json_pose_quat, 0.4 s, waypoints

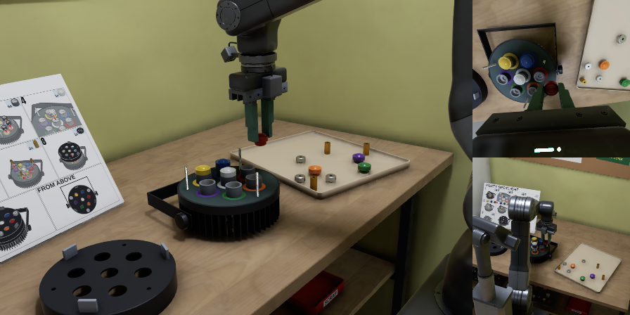R 493 22 154, 0 -1 -100, -8 -100 1, 28. Base. Camera -49 677 414, 64 -69 -34, -74 -67 -4
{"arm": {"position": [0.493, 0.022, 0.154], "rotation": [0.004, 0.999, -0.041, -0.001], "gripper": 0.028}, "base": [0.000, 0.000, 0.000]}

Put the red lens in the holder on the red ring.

{"arm": {"position": [0.504, 0.053, 0.125], "rotation": [0.001, 0.999, -0.041, 0.000], "gripper": 0.000}}
